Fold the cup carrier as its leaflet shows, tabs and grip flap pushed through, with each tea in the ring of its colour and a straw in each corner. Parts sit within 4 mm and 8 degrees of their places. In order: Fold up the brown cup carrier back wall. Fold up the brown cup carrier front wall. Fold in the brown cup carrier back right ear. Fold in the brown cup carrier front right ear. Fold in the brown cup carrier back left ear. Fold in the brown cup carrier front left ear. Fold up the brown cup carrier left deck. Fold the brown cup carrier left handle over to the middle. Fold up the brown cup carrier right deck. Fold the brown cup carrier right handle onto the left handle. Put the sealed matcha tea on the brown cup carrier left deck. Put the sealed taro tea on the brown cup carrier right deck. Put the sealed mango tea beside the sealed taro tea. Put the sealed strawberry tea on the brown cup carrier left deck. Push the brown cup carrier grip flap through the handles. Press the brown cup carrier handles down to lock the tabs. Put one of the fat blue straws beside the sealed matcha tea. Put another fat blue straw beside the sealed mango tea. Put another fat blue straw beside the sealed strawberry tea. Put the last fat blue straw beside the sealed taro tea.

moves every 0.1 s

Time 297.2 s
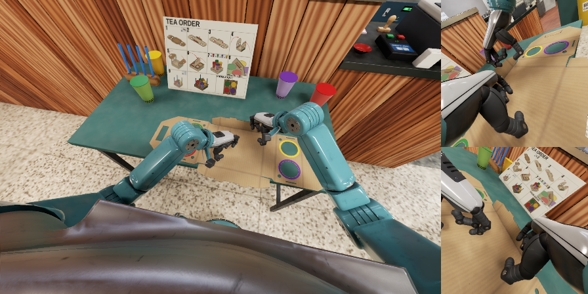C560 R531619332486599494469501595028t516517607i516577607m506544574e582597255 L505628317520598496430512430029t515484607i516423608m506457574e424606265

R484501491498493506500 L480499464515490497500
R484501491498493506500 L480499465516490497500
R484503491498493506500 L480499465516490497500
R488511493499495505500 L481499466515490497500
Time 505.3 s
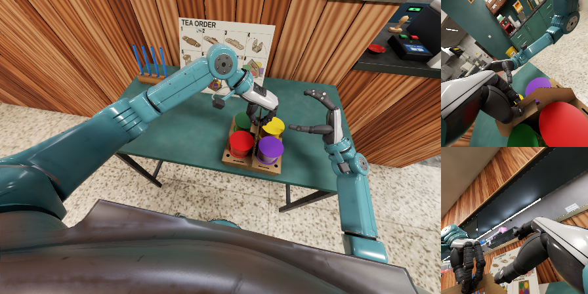C560 R559582330411500545531429563091t515494624i521600625m504600625e581607226 L531592326516599497403517516000t515468622i521455622m503454623e438571310

Lt504468486i498517491m502512494
Lt504468486m503513494
Li498517491
Lt504467485
Lt503474490i498513493m502509494
Lt501491497i500504497m501503498
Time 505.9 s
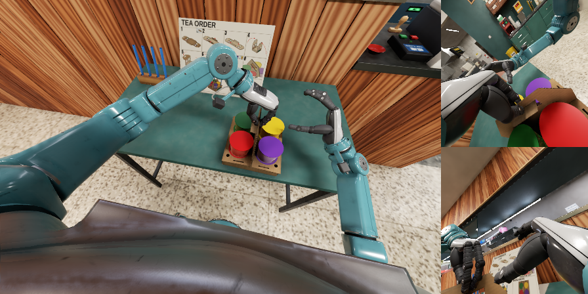C560 R559582330411500545531429563091t515494624i521600625m504600625e581607226 L532592326517599497403517516000t515469623i520456622m503455624e438572310

Lt500501500i500499500m500499500
Lt500501500i500498500m500499500
Lt500501500i500498500m500498500
Lt500502500i500498500m500497500
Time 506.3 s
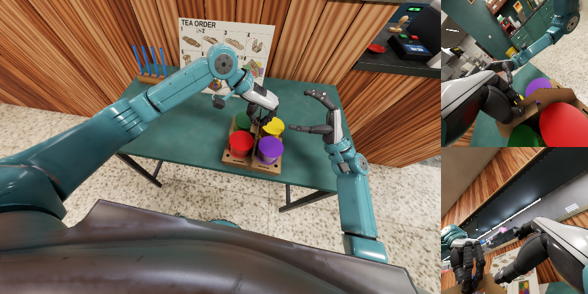C560 R559582330411500545532429563091t515494624i521600625m504600625e581607226 L532592326517599497403517516002t515470623i521454622m503453624e438572310

Lt500505500i500492501m500492500
Lt500511501i500483502m500483501
Lt500512502i500483503m500483501
Lt500512502i500488502
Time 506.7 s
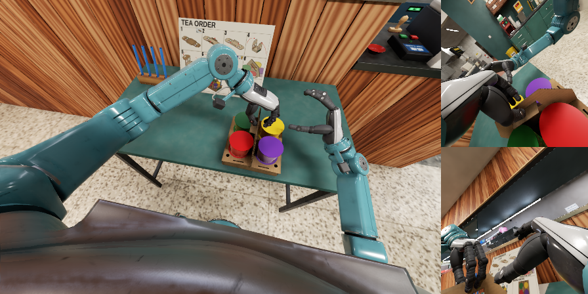C560 R559582330411500545532429563091t515494624i521600625m504600625e581607226 L532592326517599497403517516022t515476623i521439624m503438625e438572310

L499502500i500494501m501495500
Lt501508501
Lt501507501
hold
L499502500
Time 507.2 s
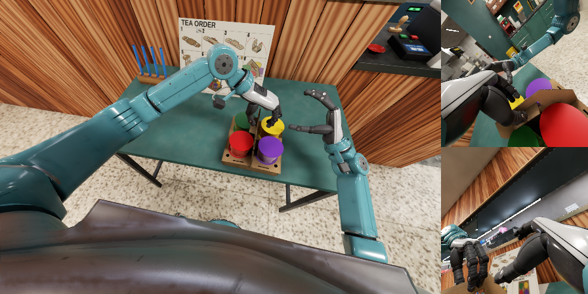C560 R559582330411500545532429563091t515494624i521600625m504600625e581607226 L532592326517599497403517516033t515481624i521433625m504433625e438572310

L499494500
L498486500
L496479500501498499500t500498500
L493477500503496499500t499493500
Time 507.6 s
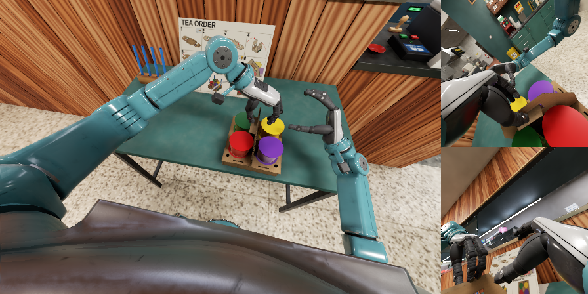C560 R559582330411500545532429563091t515494624i521600625m504600625e581607226 L531587326517598498403517515037t516485625i521433625m504433625e437569311

L485479500506494498500t499491499
L478482500509492497500t500492499
L475484500510490497500t500494500
L478486499508491497500
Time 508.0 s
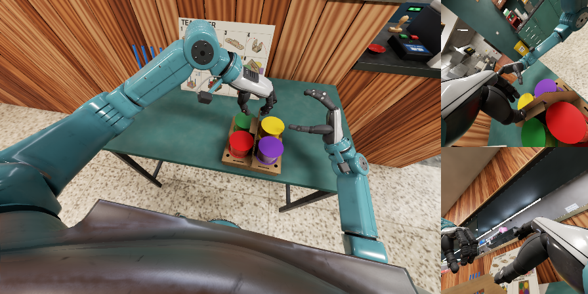C560 R559582330411500545531429563091t515494624i521600625m504600625e581607226 L523579327520597512402520506027t515475624i521433625m504433625e428568310

L487492499505495498500
hold
hold
hold
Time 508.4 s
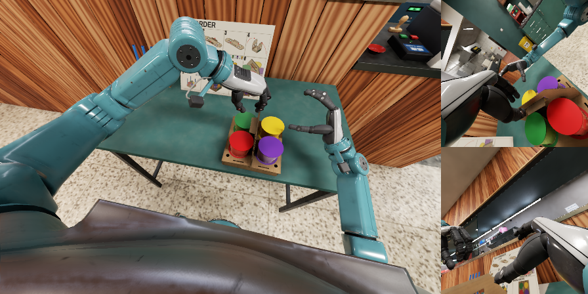C560 R559582330411500545532429563091t515494624i521600625m504600625e581607226 L520577327521596517402521503026t515474625i521433625m504433625e424568310

hold
L506504501497504502500t500496500i500503500m500502500
L512509502494508504500t500494500i500505500m500505500
L515511502492510504500i500505500
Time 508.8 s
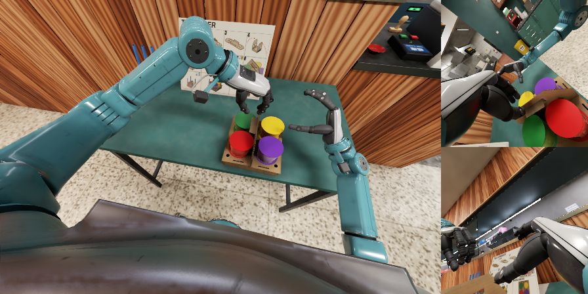C560 R559582330411500545532429563091t515494624i521600625m504600625e581607226 L523579327519598510402518509018t515469625i521437626m504436625e427567311

L514511501492510504500t500494500i500506500m500505500
L513510501493509504500t500495500i500505500m500505500
L512510501494508504500t500495500i500506500m500505500
L508511501496505502500t500494500i500506500m500505500
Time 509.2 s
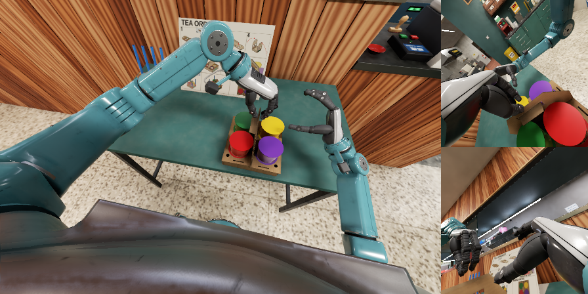C560 R559582330411500545532429563091t515494624i521600625m504600625e581607226 L528583327514599498403514520006t515463625i521443626m504442625e436566312

L503511500t500494500i500506500m500505500
L500510500t500494499i500506499m500505500
L500510500m500505500
L502508500t500494498i500504498m500501499
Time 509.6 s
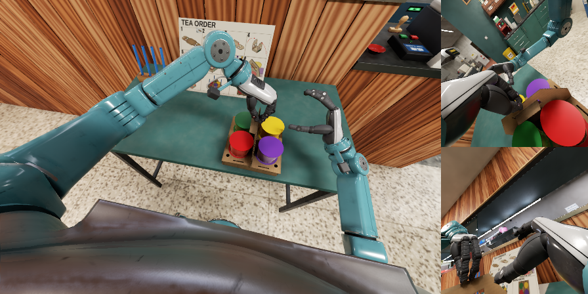C560 R559582330411500545532429563091t515494624i521600625m504600625e581607226 L528588327514599497403514520000t515458624i521448625m504448625e437568311

L503505500t501491497i499506498m500501499
L504505499t500493498m500500499
L505505499
L506505499
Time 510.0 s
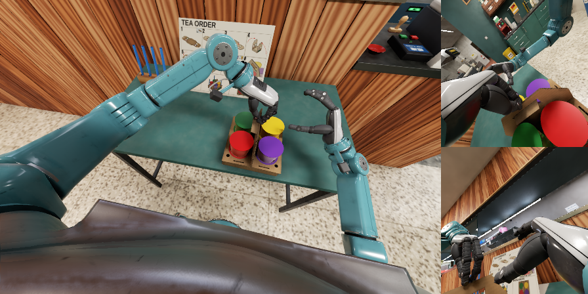C560 R559582330411500545531429563091t515494624i521600625m504600625e581607226 L530589327514599497403514520000t514457624i521449625m504448624e438569311

L506505499t501493498
L504505499t502493498
hold
hold
hold
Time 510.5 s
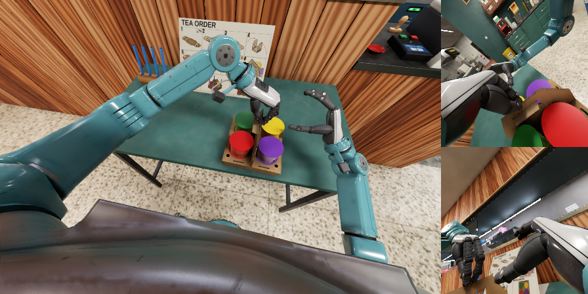C560 R559582330411500545531429563091t515494624i521600625m504600625e581607226 L531589326514599497403514520000t514458624i521449625m504448624e439569311

R507487507 L501498500
R514473514 L501492500
R518464519 L501482500e501488506
R519460520 L500474500t502493498
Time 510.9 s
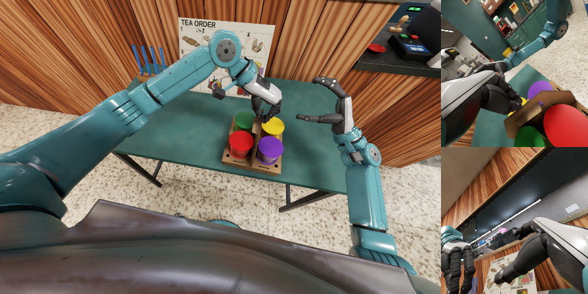C560 R563575334411500545531429563091t515494624i521600625m504600625e586604231 L531587326514599497403514520000t514457624i521449626m504448624e439566312

R520458521 L499471500t502492497i500506498m500501500
R520458521e525479525 L500473500t502491496i500507497m500501499
R520459521e524476525 L500483500t502490496i499508497m500502499
R520458521 L500494500t502489496i499508497
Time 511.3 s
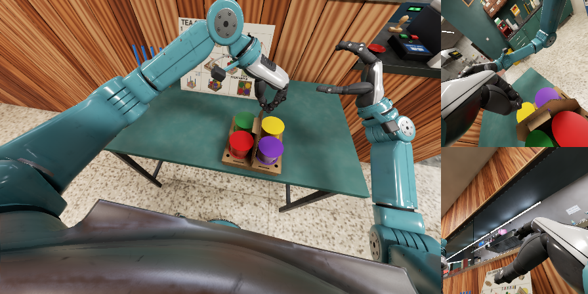C560 R573555344410500544531429563091t515494624i521600625m504600625e597596242 L531575326514599497403514520000t514456624i521449625m504448624e441561314

R520458522 Lt503488496i499509496m500502499
R520459522 Lt502496499i500504499m500500501
R520459521 Lt501499499i500502499m500499500
R520458521
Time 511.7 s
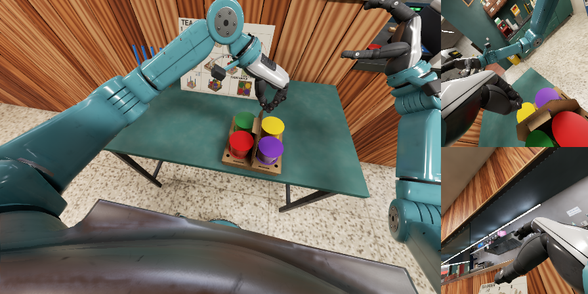C560 R581537353410500544531429563091t515494624i521600625m504600625e603584254 L531575326514599497403514520000t514457624i522448626m504447625e441561314

R520458521
R520459521e509465525
R518463519e507465522
R515469516
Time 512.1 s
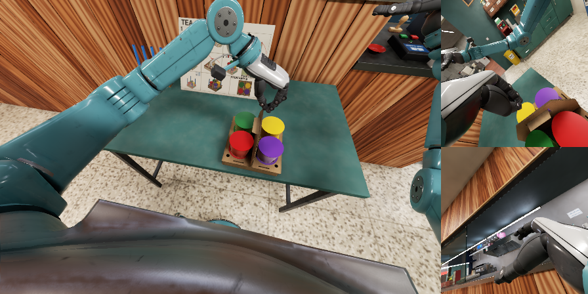C560 R589520362410500544531429563091t515494624i521600625m504600625e607569265 L531575326514599497403514520000t514457623i522449625m504447624e441561314

R509481509
hold
hold
R500500500
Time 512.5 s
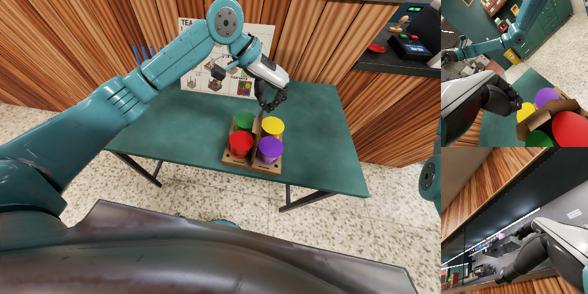C560 R592515365411500545531429563091t515494624i521600625m504600625e607564268 L531575326514599497403514520000t514457623i522449625m504447624e441561314

hold
B504504502
B510511507
B517520512
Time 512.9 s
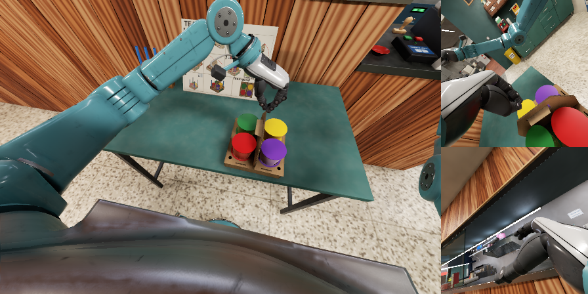C559 R592515365411500545532429563091t515494624i521600625m504600625e608564267 L531575326514599497403514520000t514457623i522449625m504447624e442561314

B523529516
B528536519
B533541522
B537546525
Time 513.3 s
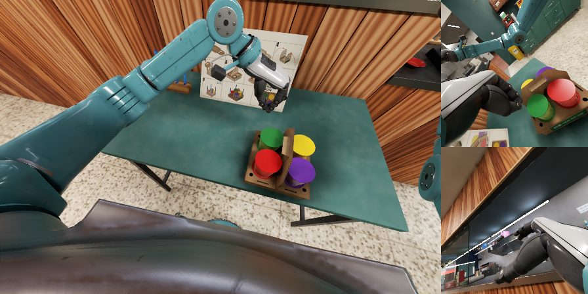C559 R592515365411500545532429563091t515494624i521600625m504600625e609564265 L531575326514599497403514520000t514457623i522449625m504447624e444561313

B539549527
B540551529
B541552529
B540551528
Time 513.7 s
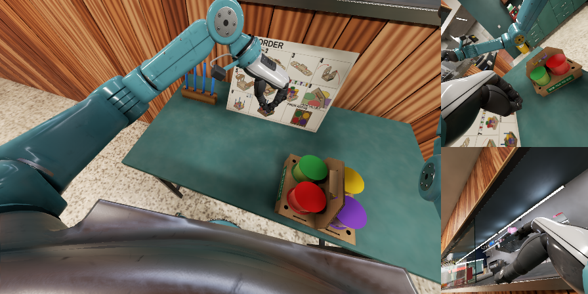C560 R592515365411500545531429563091t515494624i521600625m504600625e610564264 L531575326514599497403514520000t514457623i522449625m504447624e444561312

B538548526
B535545525
B532540522
B527533519
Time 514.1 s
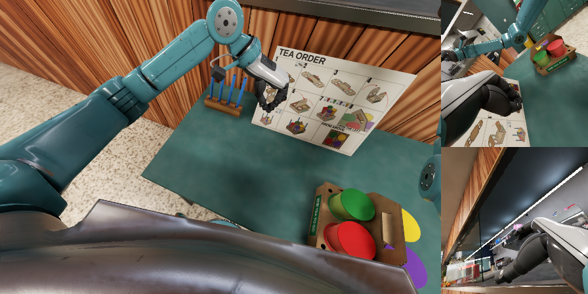C560 R592515365411500545531429563091t515494624i521600625m504600625e609564265 L531575326514599497403514520000t514457623i522449625m504447624e443561313

B521526515
B515518510
B508510505
hold
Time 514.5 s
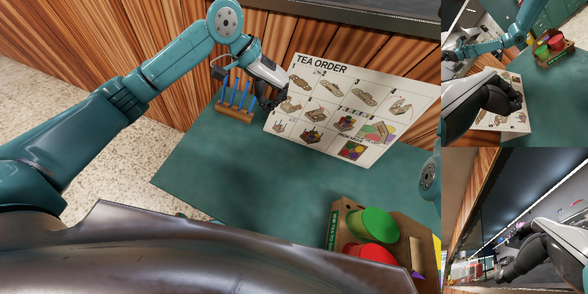C560 R592515365411500545531429563091t515494624i521600625m504600625e607564268 L531575326514599497403514520000t514457623i522449625m504447624e441561314

hold
hold
hold
hold
